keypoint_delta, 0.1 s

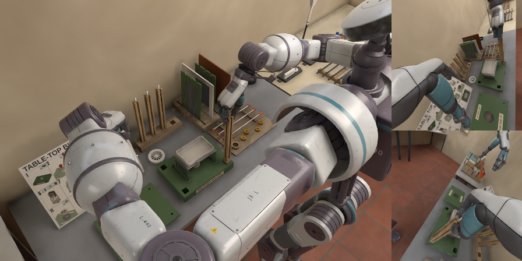R 127 944 891, 1 100 0, -78 1 -62, 6, tips 22 40 153, 23 77 155, 9 56 79. L -240 814 654, 0 100 0, -6 0 -100, 119, tips 22 14 152, 30 -130 154, 6 -130 154. Base. Camera 1241, 0 75 66, 100 0 0

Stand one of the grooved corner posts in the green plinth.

R498502500496500495505500503t503520494i503480493m500499501 L500500500 B500500500
